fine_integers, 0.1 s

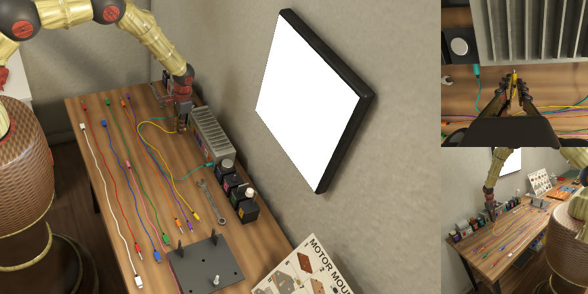R 700 61 53, 0 0 -100, 1 -100 0, 10. Base. Camera 199 -1050 1290, 37 57 -73, 90 -42 12
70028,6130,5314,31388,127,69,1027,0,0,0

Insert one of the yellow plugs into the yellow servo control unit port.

70429,6122,5337,31395,133,66,22,8,-1,2
